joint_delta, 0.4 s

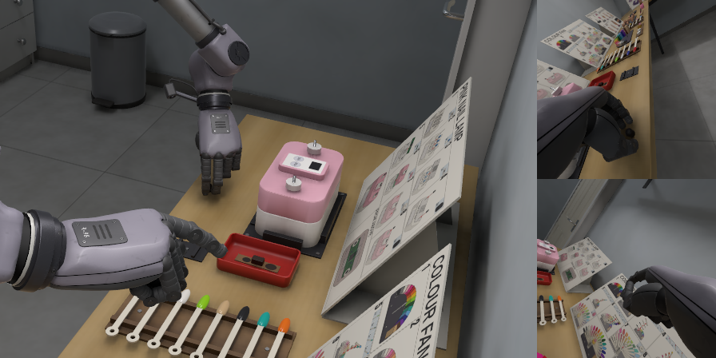R joints -34 23 127 66 -38 -53, 329 -200 293, 35 33 -88, 64 60 48, 0, tips 32 78 95, 26 110 122, 5 41 64, -11 37 59, -27 36 54. L joints -23 30 66 89 -49 -110, 145 401 17, 0 0 -100, -51 86 0, 26, tips 15 -26 124, 22 -68 126, 5 -67 125, -11 -40 66, -27 -38 60. Torso joints 700. Base. Camera 539 -686 759, -21 82 -53, 95 30 10

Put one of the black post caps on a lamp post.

R500500500501500500500t500501500i500500500m500500500r500500500l500500500 L506497489498499494495t500497500i500505500m500503500r500500500l500500500 B500500500
